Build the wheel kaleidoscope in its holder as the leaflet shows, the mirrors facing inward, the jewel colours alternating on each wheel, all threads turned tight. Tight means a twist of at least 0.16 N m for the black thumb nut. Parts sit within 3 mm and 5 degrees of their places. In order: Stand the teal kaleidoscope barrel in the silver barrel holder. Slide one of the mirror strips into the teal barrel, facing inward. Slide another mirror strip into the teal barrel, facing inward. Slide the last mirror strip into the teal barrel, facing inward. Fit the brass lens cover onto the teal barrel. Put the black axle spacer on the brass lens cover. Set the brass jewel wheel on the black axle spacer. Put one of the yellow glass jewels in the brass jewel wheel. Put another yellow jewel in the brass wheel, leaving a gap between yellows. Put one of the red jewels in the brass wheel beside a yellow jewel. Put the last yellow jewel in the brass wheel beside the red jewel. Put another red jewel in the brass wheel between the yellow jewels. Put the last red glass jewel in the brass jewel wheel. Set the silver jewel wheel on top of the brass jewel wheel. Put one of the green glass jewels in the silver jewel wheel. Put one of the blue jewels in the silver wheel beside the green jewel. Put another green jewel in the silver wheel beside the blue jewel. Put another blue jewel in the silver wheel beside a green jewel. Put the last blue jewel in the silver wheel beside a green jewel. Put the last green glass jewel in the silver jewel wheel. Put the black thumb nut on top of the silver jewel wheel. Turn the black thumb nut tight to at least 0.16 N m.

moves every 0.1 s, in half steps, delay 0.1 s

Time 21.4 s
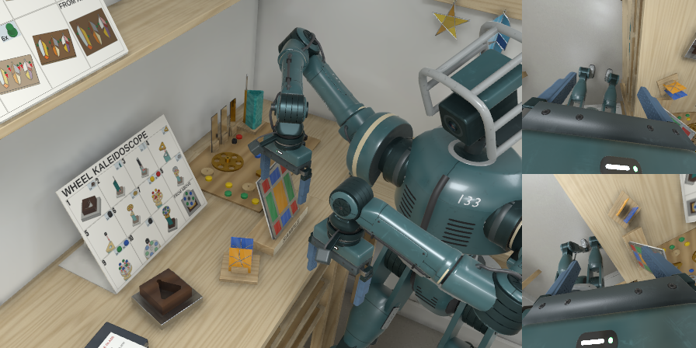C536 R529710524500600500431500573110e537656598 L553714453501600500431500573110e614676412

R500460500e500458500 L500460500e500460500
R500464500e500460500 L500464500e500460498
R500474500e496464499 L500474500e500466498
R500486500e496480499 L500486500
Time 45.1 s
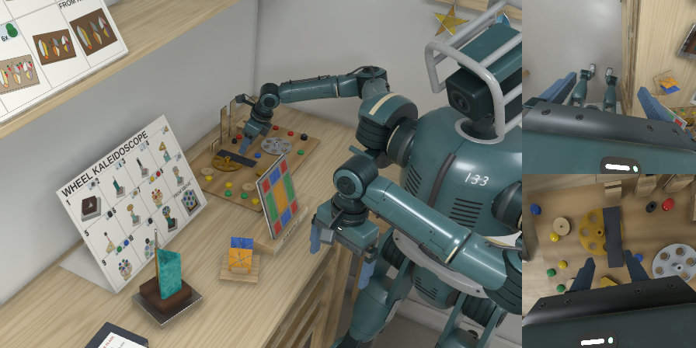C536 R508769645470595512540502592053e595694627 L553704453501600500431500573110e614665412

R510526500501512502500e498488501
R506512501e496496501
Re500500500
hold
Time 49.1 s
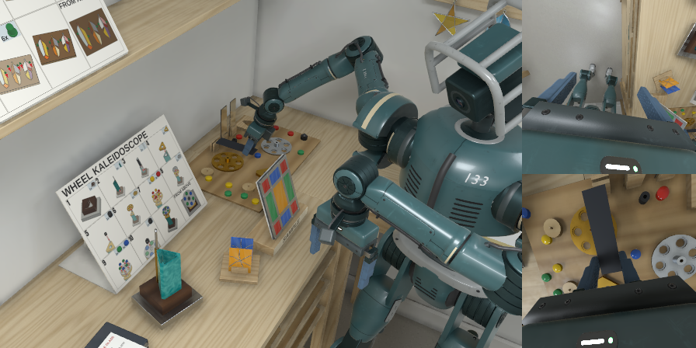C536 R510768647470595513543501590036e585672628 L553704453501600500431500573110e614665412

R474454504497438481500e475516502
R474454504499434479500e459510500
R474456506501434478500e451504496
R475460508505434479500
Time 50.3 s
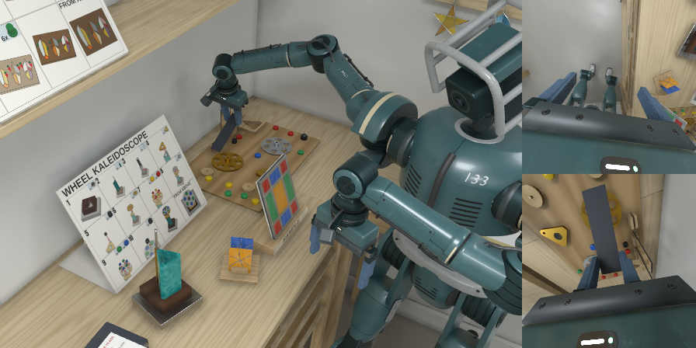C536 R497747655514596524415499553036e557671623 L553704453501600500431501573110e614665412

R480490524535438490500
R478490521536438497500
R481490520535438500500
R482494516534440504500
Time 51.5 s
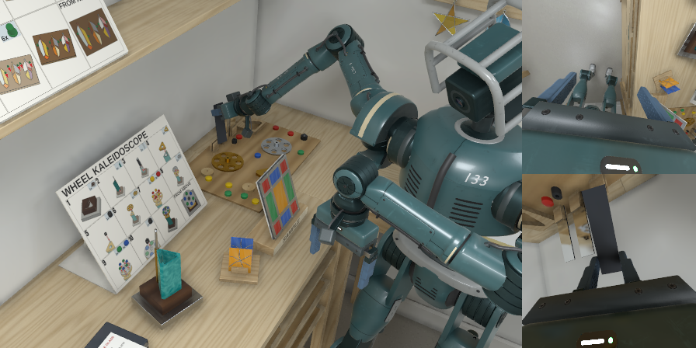C536 R485744665441551562426497433036e572666626 L553704453501600500431500573110e614665412

R490498500514460518500
R492498498511472513500
R496500501506484508500
R498500501503492503500
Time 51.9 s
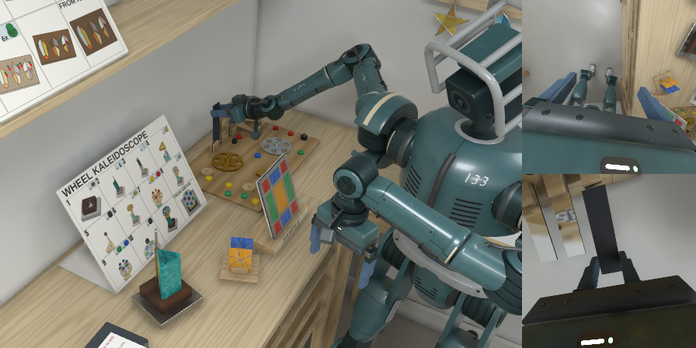C536 R483744665420536548448497415036e586680629 L553704453501600500431500573110e614665412

R500498500
hold
hold
hold
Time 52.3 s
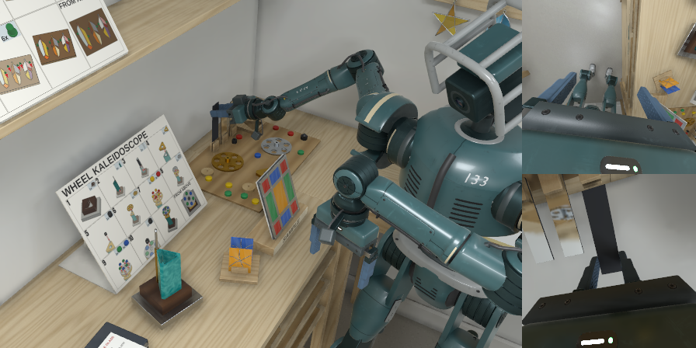C536 R483744665418535545451498413036e588683629 L553704453501600500431500573110e614665412

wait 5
R498506500
R498510500
R498508500
hold
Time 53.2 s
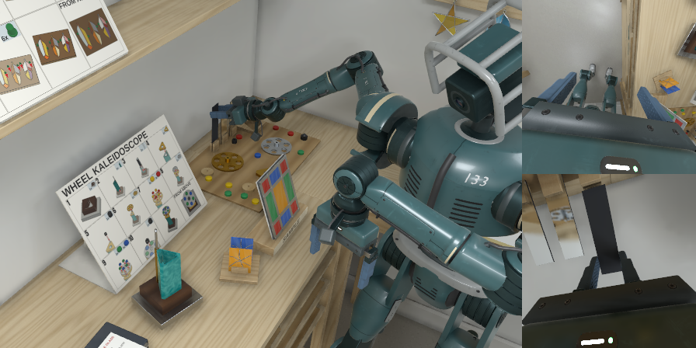C536 R482746665418535545451498413036e588684629 L553704453501600500431500573110e614665412

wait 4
R502502500
R502504500
R500506500
R500506500
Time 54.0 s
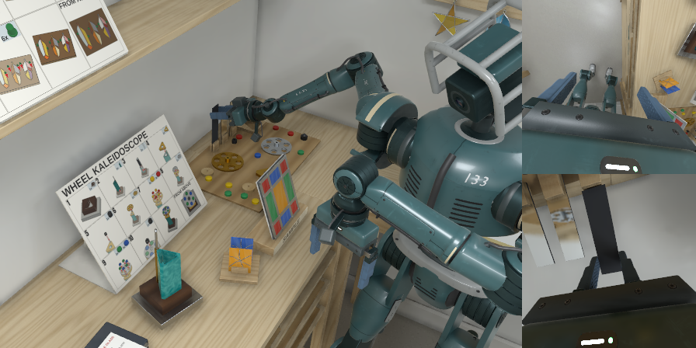C536 R482747665418535545451498413036e588685629 L553704453501600500431500573110e614665412

R500502500
hold
hold
R500502500
R500508500
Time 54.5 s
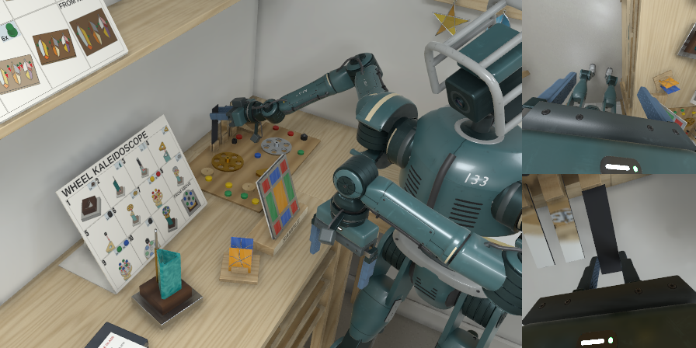C536 R482747665418534545451498413036e588685629 L553704453501600500431500573110e614665412

R500512500
R500512500
R500510500
R500510498
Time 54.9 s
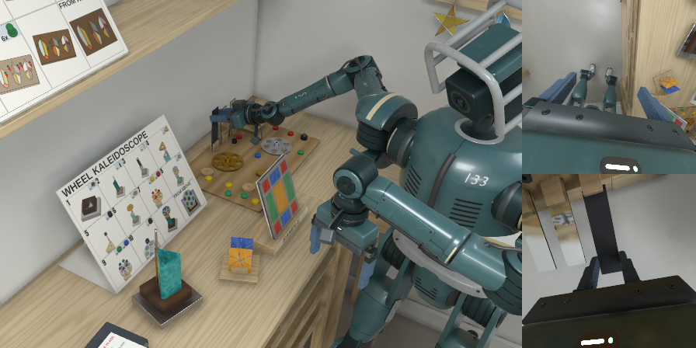C536 R482750665418534545451498413036e587687629 L553704453501600500431500573110e614665412

R500510500
R502512500
R500512500
R500510500
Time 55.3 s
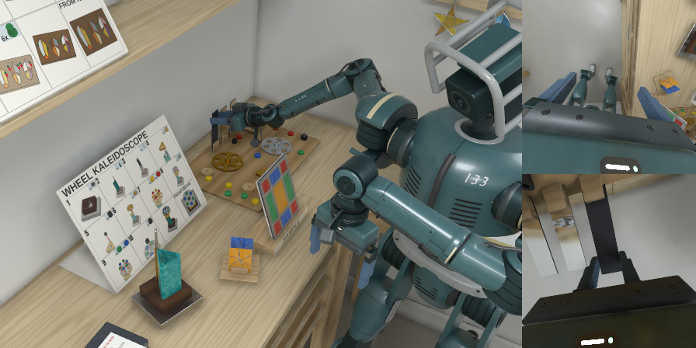C536 R482752665418534545451498413036e587689629 L553704453501600500431500573110e614665412

R500510500
R500510500
R502510500
R502508500
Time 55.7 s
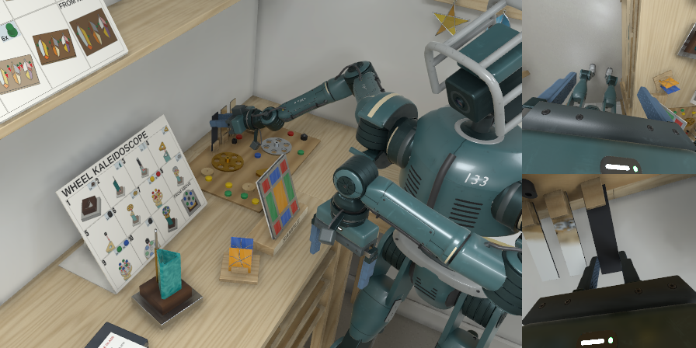C536 R482754665418535545451498413036e587691628 L553704453501600500431500573110e614665412

R502506500
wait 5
R500500498
hold
hold
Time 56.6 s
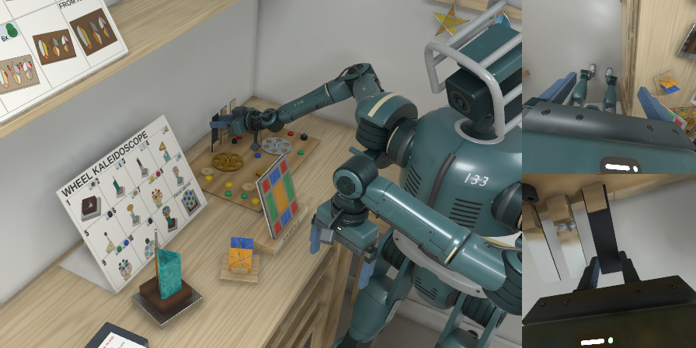C536 R482755665418534546451498413036e587693628 L553704453501600500431501573110e614665412

R500502498500500500511
hold
hold
hold
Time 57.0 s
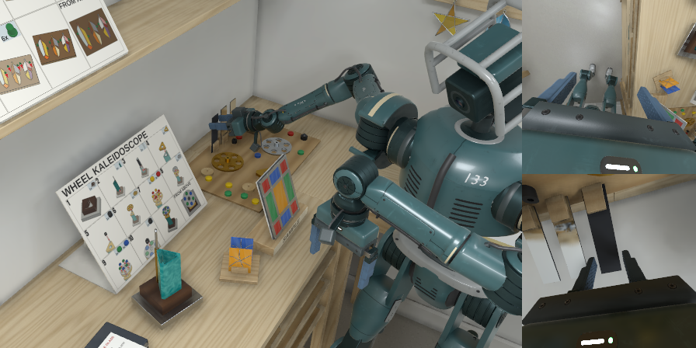C536 R482756664418534546451498413047e587693628 L553704453501600500431500573110e614665412

hold
hold
R507486496
R514472493500500500489
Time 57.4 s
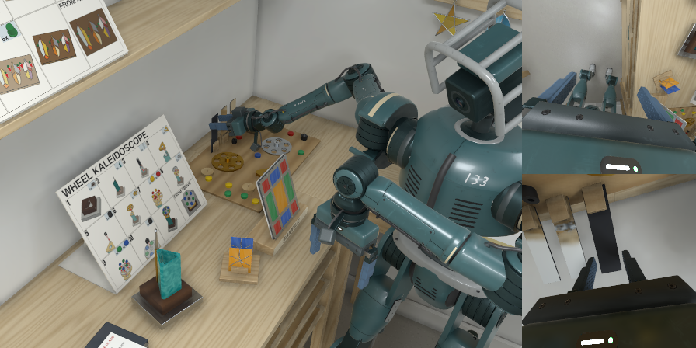C536 R483755664418534545451498413047e587693628 L553704453501600500431501573110e614665412

R516464494498502500500
R512462495497506497500
R506470500492520490500e467422500
R503482505488534483500
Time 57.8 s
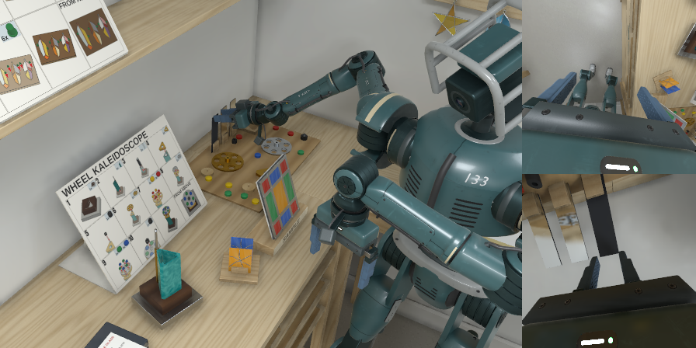C536 R486747663420537548447497415036e589684629 L553704453501600500431501573110e614665412

R500490506484542480500
R500490506483544479500
R500490506480544481500
R502492509478544482500e436460474
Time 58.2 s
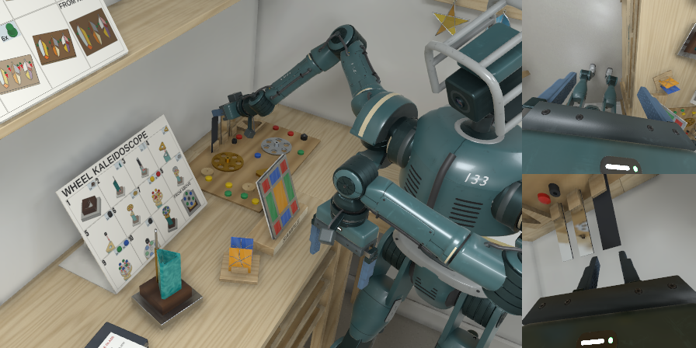C536 R485743665444554563424498435036e572665626 L553704453501600500431501573110e614665412

R500494508477544484500e448478479
R499496506476544488488e456494485
R499498504476546490500
R500500502477546492500
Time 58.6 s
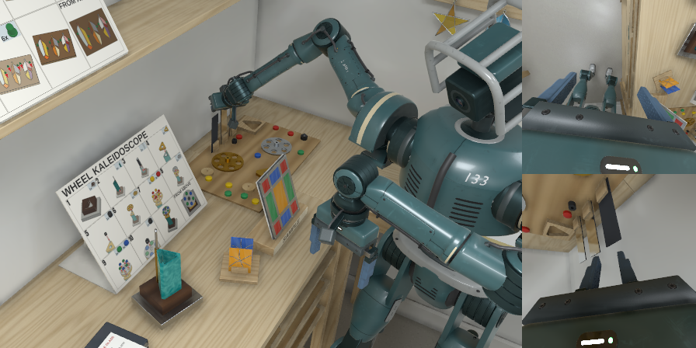C536 R485742666472570566407497464026e560659621 L553704453501600500431500573110e614665412

R498500501477546494500
R498502501476546496500
R498504500478546499500
R496504499479546501500
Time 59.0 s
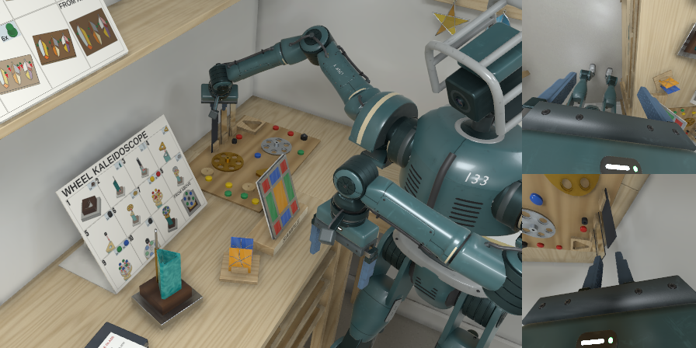C536 R484742666497582557400498498024e552664619 L553704453501600500431500573110e614665412

R494504499479544503500
R494504499478544505500
R494504499480542505500
R492504498482536506500
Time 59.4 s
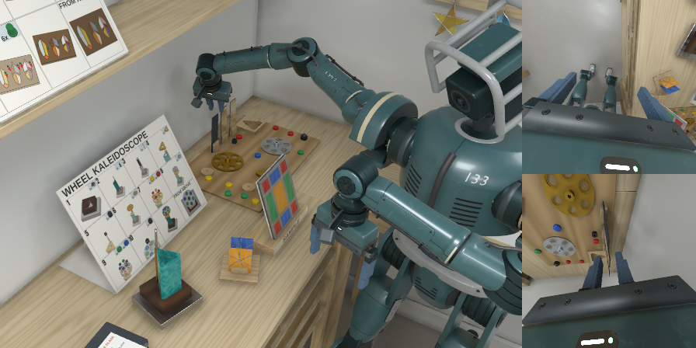C536 R483743665512591540405498532024e544671616 L553704453501600500431500573110e614665412

R494502500488526505500
R498500501495516505500
hold
R500500500500502500500
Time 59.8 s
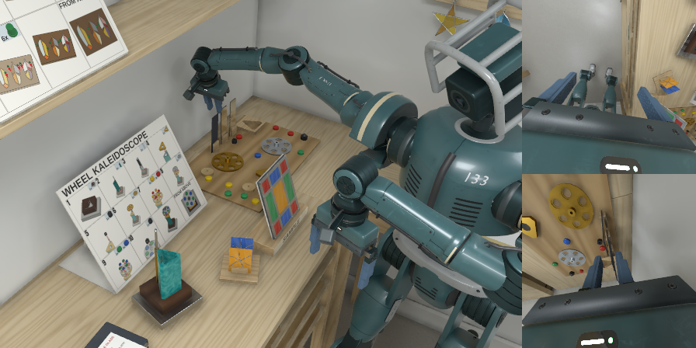C536 R482743665514594530412498548024e538677613 L553704453501600500431500573110e614665412

hold
hold
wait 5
R500500502
hold
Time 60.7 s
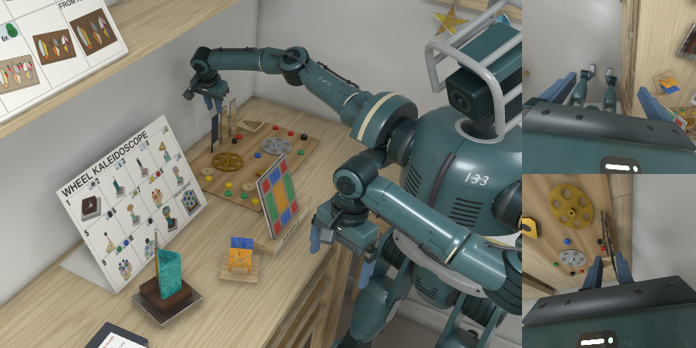C536 R482743665514594530412498548024e538677613 L553704453501600500431500573110e614665412

hold
hold
R503512503
R505524503498502500500
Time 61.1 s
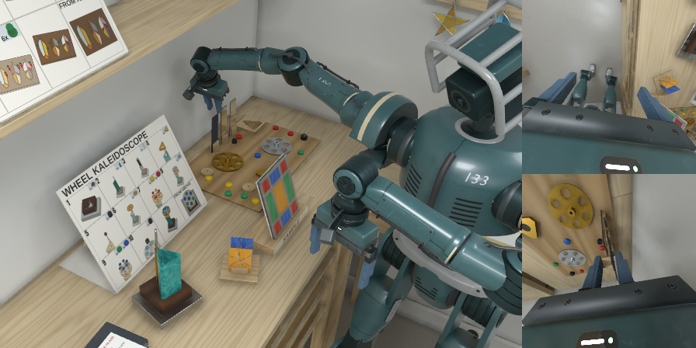C536 R482743665514594530412498548024e538677613 L553704453501600500431500573110e614665412

R504526501
R500522500
R500514500
R502506500
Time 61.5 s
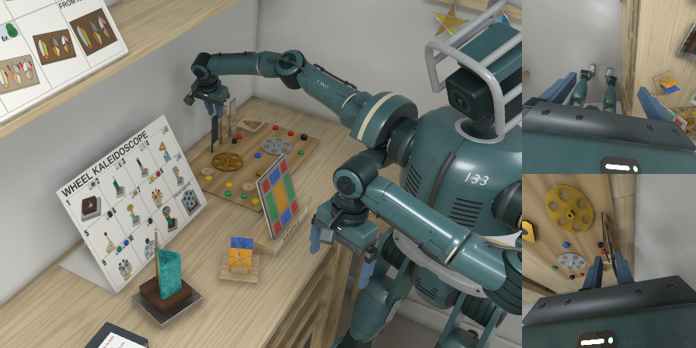C536 R482749666515594529413499549024e536679612 L553704453501600500431500573110e614665412

hold
R500500500
R500500500500500500476
hold
hold
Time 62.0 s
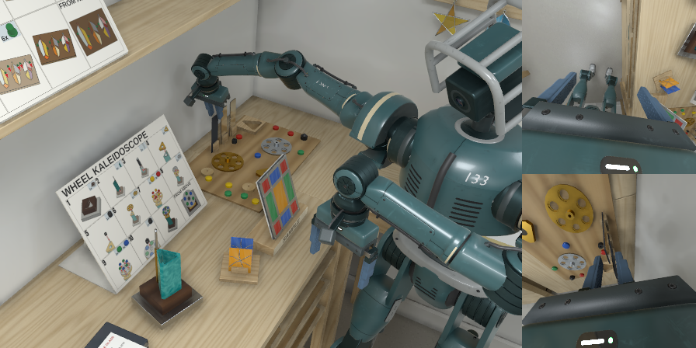C536 R483749666515594529413499549023e536679612 L553704453501600500431500573110e614665412

R500500500
hold
hold
hold
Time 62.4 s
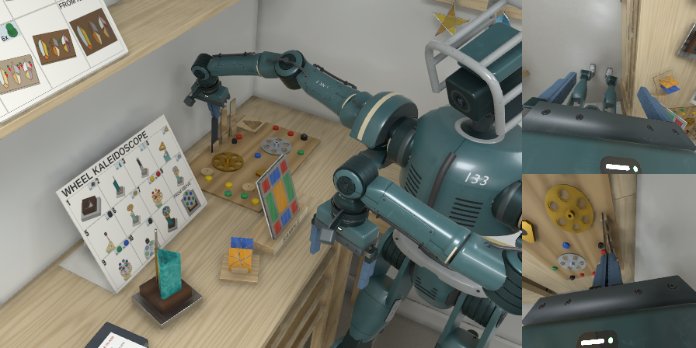C536 R483749666515594529413499549001e536679612 L553704453501600500431500573110e614665412

hold
R500484500
R498468500
R500454500
R500448498
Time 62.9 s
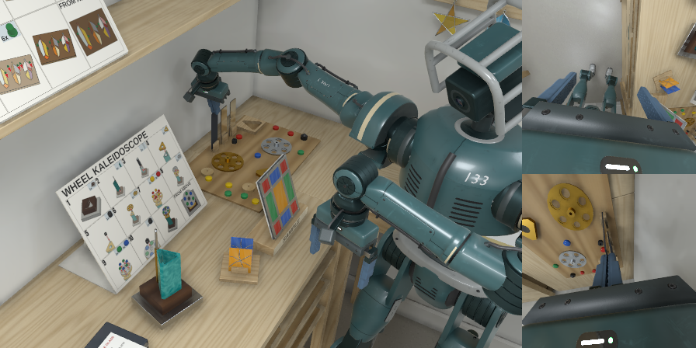C536 R482744666515594529413498549001e537678613 L553704453501600500431501573110e614665412

R500444500
R500446498
R501452488500494500500
R503460472500484500500
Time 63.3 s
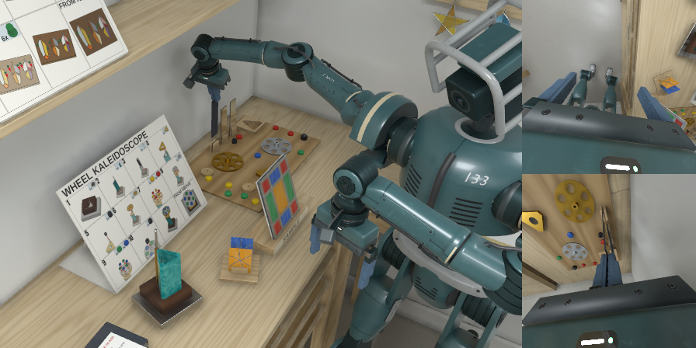C536 R483732665515594529412499548001e540674614 L553704453501600500431501573110e614665412

R507474448502472499500
R510488428502462499500
R511492414502454499500
R511490398502446499500
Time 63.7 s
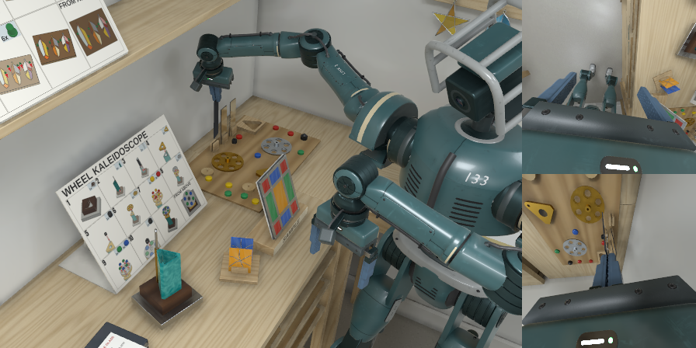C536 R484727652508594534404499526001e550666619 L553704453501600500431501573110e614665412

R509488381502438499500
R505488373502434500500e539482508
R499488372502432500500e525494506
R493488372502430500500
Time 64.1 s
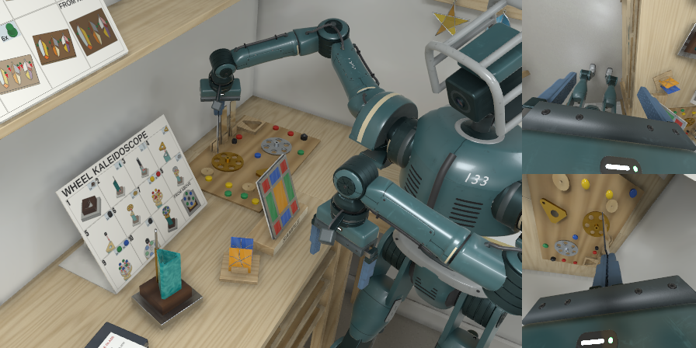C536 R486724626490592537402498479001e561659621 L553704453501600500431501573110e614665412

R485486370502430500500
R479486371504428501500
R477486371503428503500
R475486370501430502500
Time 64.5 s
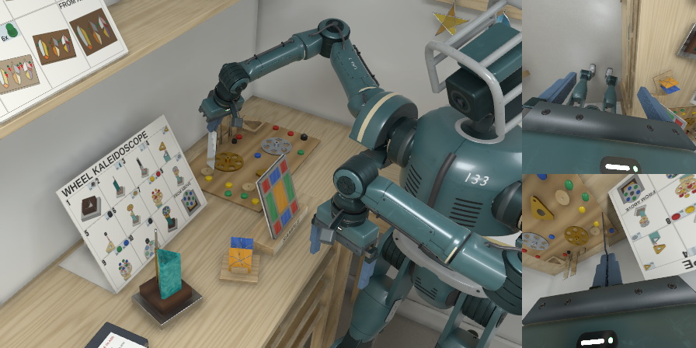C536 R482721598471591530427499431001e561659621 L553704453501600500431501573110e614665412

R474486372501432502500
R472488371501436504500e444536484
R473488370499438504500
R475486368499438504500
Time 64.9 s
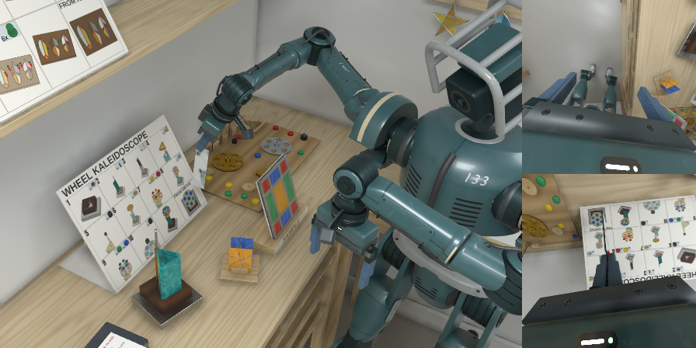C536 R476718570457589513470500405001e551664619 L553704453501600500431501573110e614665412

R477482371500446506500
R482476374500476506500
R489472380499504506500
R494468385499524506500
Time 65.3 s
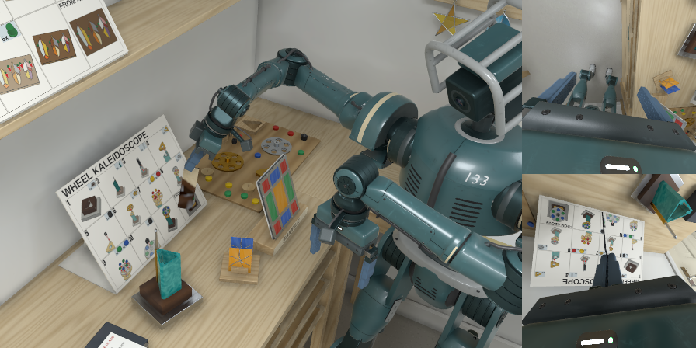C536 R471713542452588501498500400001e534676609 L553704453501600500431501573110e614665412

R497466394499532506500e408584364
R501472412499530504500e436544377
R502482435501524504500e460508412
R502502466e483492461
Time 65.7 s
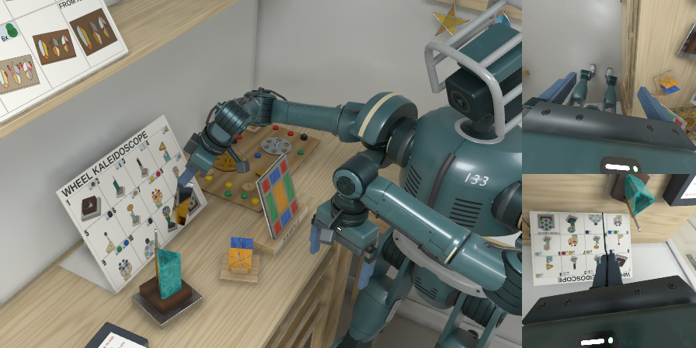C536 R471707521450586511478499403001e514693583 L553704453501600500431501573110e614665412

R501514488e497494495
R500512500
R500504500
hold
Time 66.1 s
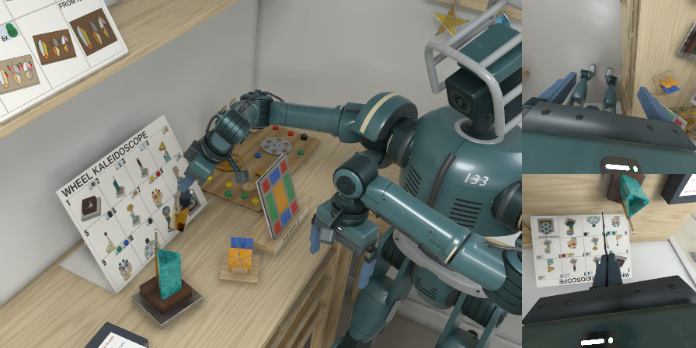C536 R471709518450586513475499403001e512692578 L553704453501600500431501573110e614665412

hold
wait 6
R505500489
R512500478e494490484
R516500469e491484477
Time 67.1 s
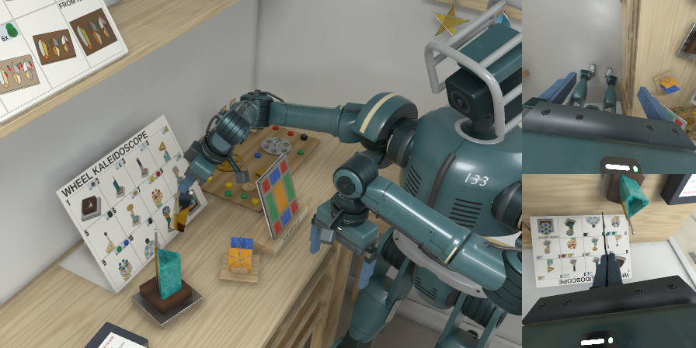C536 R471709517450586512475499403001e512692577 L553704453501600500431501573110e614665412

R519498466e491486477
R516500471e493490480
R511500480e495490486
R505500489
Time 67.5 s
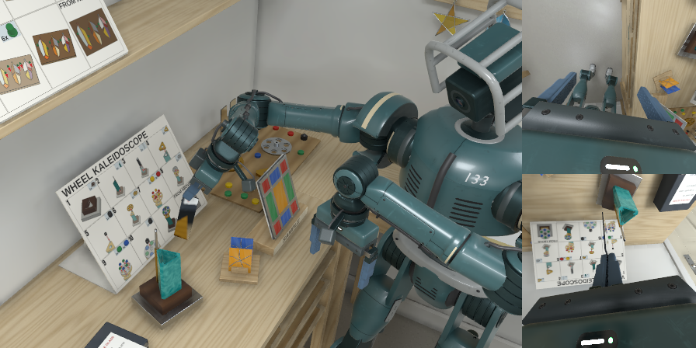C536 R475709510450586513475499403001e510689572 L553704453501600500431501573110e614665412

hold
hold
hold
hold
R490500491e498490493
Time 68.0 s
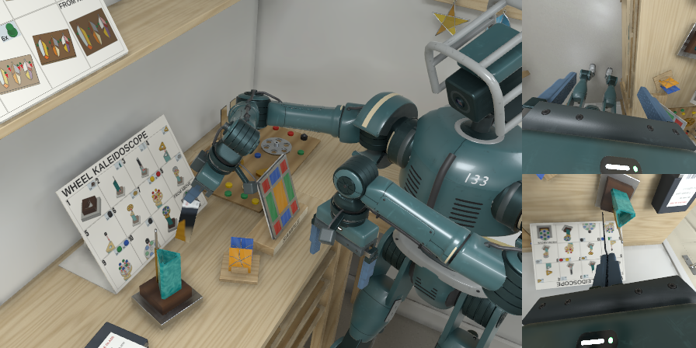C536 R475709509450586512475499403001e510688571 L553704453501600500431500573110e614665412

R478500480e495484486
R468500471
R463502466
R469502474
